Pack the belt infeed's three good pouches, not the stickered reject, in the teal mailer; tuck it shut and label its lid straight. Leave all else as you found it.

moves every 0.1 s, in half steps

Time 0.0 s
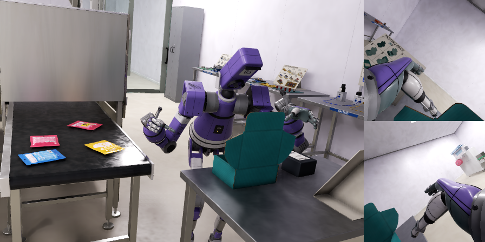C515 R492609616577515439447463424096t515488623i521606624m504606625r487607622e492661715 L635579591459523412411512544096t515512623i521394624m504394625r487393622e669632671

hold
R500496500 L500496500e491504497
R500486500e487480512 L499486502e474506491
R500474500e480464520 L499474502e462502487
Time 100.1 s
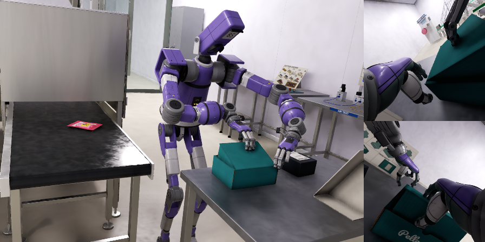C515 R586622608516591463537460416065t515507625i521586625m504587625r487584622e497589622 L620629586484595473550532580043t515482624i524425625m506424625r490460566e638566687

R495516513511500504500t500498500i500501500m500502500r500502500 L537444556485482501500t500498500i500501500m500501500
R493522514509500503500t500494500i500506500m500504500r500507500 L524468568478476501500t500502500i500501500m500501500
R493528513t500489500i500512500m500510500r500513500e499506504 L516484574474474501500t500498500i500502500m500502500
R496530511i500512500m500510500r500512500 L512488572474476501500t500497500i500502500
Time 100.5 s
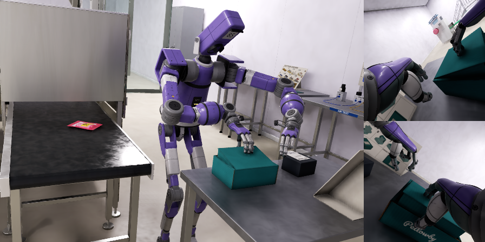C515 R585626611514594469538466414077t515502625i521594625m504594625r487591622e497590622 L626620599490590457537544582037t515480624i524428625m506428625r490460566e650561707

R497530509i500509500m501509500 L512490572474474501500t500499500m500502500
R495528507i500501500 L513492570476474502500t500499500
R497524503i500497501 L512494572474474501500t500495499i500503499m500502499r500500499
R499518502i500495500m500498500 L514496569475474499500t500499500i500500501m500501500r500501500e495526585
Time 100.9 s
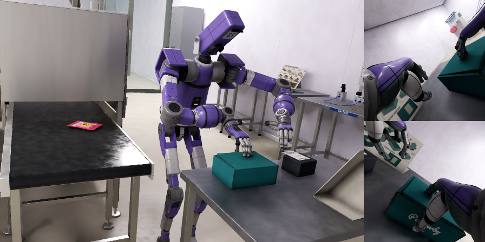C515 R584631613514594468537465414093t515496625i521602625m504604625r487599622e496592624 L629617612498581442523557579033t515478624i524430625m506430625r490460566e652566729

R500512500m500497500 L515500571475472499500t500496500i500502500m500503500r500500499
R500502500i500495500m500496500 L512502568475474499500t500501501i500499501m500500501r500500501
R500476500i500495501m500495501 L511510570474474501500
R501446498m500494501e503476484 L512512568474474501500
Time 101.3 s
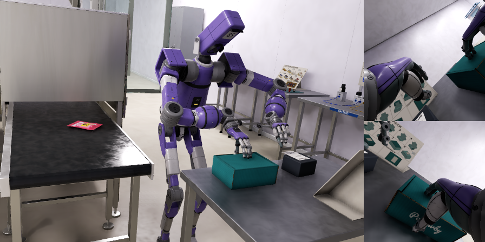C515 R584631613514594469538466414089t515496625i521598625m504601625r487599622e496592624 L633617629513567427506573568029t515475625i524430626m506431625r490460566e650567743

R498422489500494500500i500499500m500497500e494460475 L512518568475474499500
R493418478498484499500i500502500e474454472 L512522568475474499500
R488444468499474497500e447458475 L512526568475472499500
R485474459499468497500e428464481 L512530568475472499500
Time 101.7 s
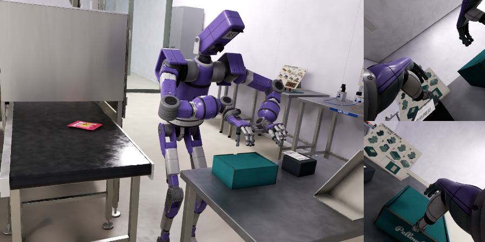C515 R583616609518594470547465419087t515496625i521598625m504598625r487599622e491584618 L636620644528552419493585552030t515476625i524430626m506431626r490460566e649570748

R485488452498464495500e422466487 L513534564477474500500
R484490450498462495500 L516538561476474502500
R481492451498462495500 L523546536478476501500
R481492451498462495500 L530554504484480498500
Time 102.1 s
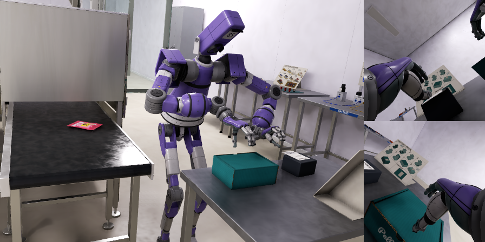C515 R580613599528592474566462435087t515496625i521598625m504598625r487599622e475576617 L641626655543538418484593534030t515476625i524430626m506431626r490460566e646578747

R484492450498462495500 L530550481492488499500
R484494450498460495500 L523536472
R483494453498462495500 L513518481500498500500
R484492456499464496500
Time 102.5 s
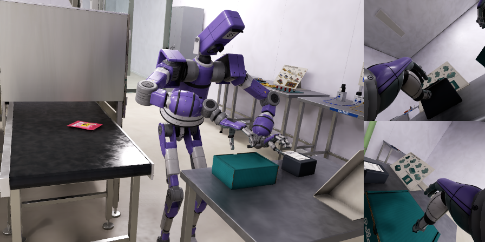C515 R577612589537591482580458457087t515496625i521598625m504598625r487599622e465567616 L646633651547534418483594529030t515476625i524430626m506431626r490460566e643586742

R486492461499470496500
R490494469499478497500
R495498477499480497500
R496496475499482497500
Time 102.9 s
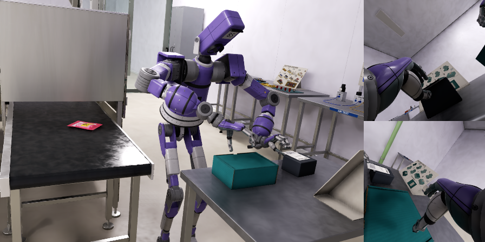C515 R575611583543590489586456474087t515496625i521598625m504598625r487599622e467552613 L646634651547534419483594529030t515476625i524430626m506431626r490460566e643586742

R491494465499480497500e569386491
R485490459499476497500
R483494464499474497500
R487496470498476499500e540496495 L498500499
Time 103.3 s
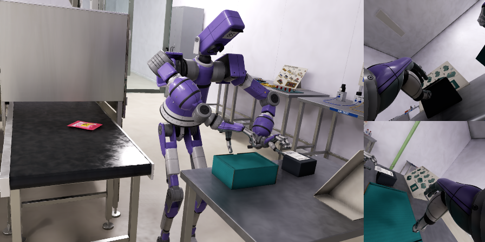C515 R573609575547588495588453489087t515496625i521598625m504598625r487599622e481534612 L646634651547534419483594529030t515476625i524430626m506431626r490460566e643586742

R492498476500480500500e527508497
Re513506498
R499502497500496500500
R499502502
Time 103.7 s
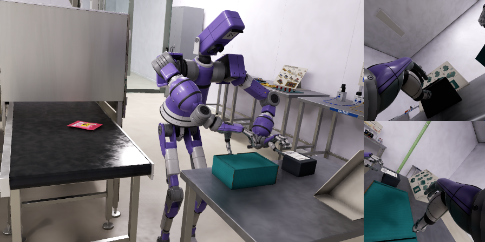C515 R571608572547588499588453498087t515496625i521598625m504598625r487599622e484535611 L646634651547534419483594530030t515476625i524430626m506431626r490460566e643586742

hold
L504500495t500494500i500506500m500505500
L510500483i500507500m500506500e501498485
L516500474t500494500i500507500
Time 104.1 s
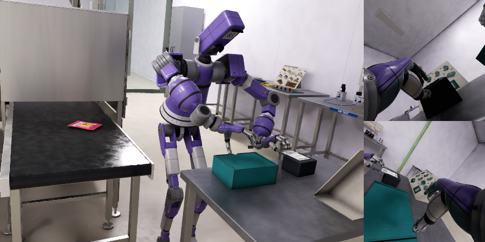C515 R571608573547588499588453498087t515496625i521598625m504598625r487599622e484535611 L647633649547534419483594529022t515472625i524435626m506435626r490460566e643586741

L516502472t500495500i500507500m500506500
L513502477t500495500i500507500m500506500
L508498484t500495500i500507500m500506500
L505498493t500494499i500507499m500506499
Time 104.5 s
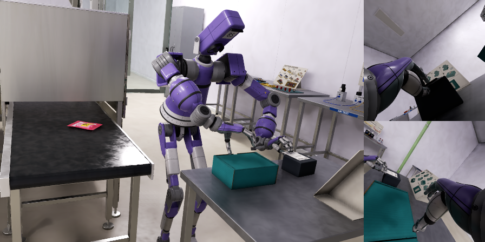C515 R571608572547588499588453498087t515496625i521598625m504598625r487599622e484535611 L649634645547534419483594529011t516467625i524442626m506441626r490460566e643587738

Lt499494499i500507499m500506499
Lt499495500m500506500
Lt500496500i500501500
L499498502t500500499i499502500m500500499
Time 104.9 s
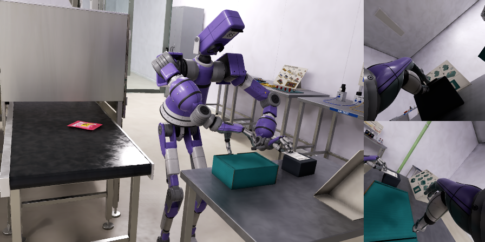C515 R571608573547588499588453498087t515496625i521598625m504598625r487599622e484535611 L650633644547534419483594529000t515462625i524447626m507447626r490460566e643587738

L499490504t501495498i499504499m500501498r500500499
L495476507t501491496i498507497m499504497r500500497
L492458510t501490497i498507497m499505498
L491442514i499505498r500500497
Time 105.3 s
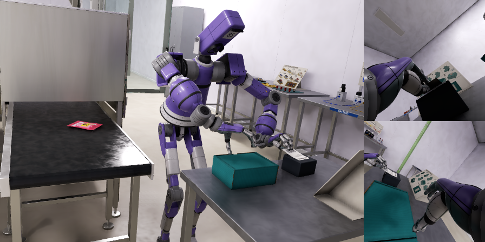C515 R571608572547588499588453498087t515496625i521598625m504598625r487599622e484535611 L649630645547534419483594530000t515461624i524449625m506448624r490460564e644584741

L490432517t501490497r500500497
L493432514
L494440511r500500497
L495456507i498505498m500504498r500500497
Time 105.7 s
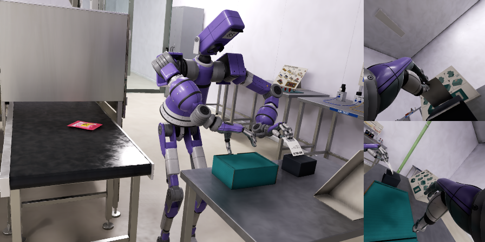C515 R571608572547588499588453498087t515496625i521598625m504598625r487599622e484535611 L647614649547534419483594530000t515460624i524449625m506448624r490460561e647575747

L497478503
Lr500499497
hold
hold
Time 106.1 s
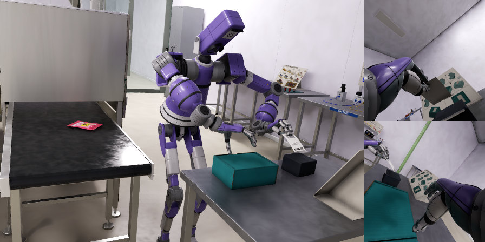C515 R571608572547588499588453498087t515496625i521598625m504598625r487599622e484535611 L647612649547534419483594530000t515460624i523449625m506448624r490459557e648573748

L480498484500502500500t500492497i499504498r500499499
L457496466502502501500t500493498i499504499m500503499e499522472
L435496449504504501500t500494498i499503499r500498499e496534458
L422494440t500495498m500502499e490544450
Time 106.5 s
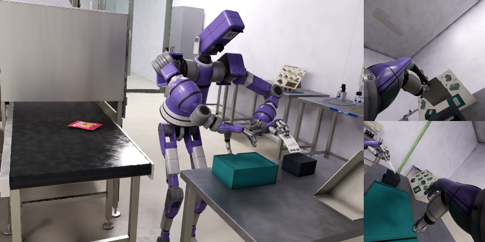C515 R571608572547588499588453498087t515496625i521598625m504598625r487599622e484535611 L639611643546535418483594531000t515460624i523449626m506448625r490458556e647577743

L415494436502506501500i500502499e484550443
L417494436504506501500t500495498r500501501e481550440
L417494436504506501500e478550437
L417494436503506503500r500501502e471548432
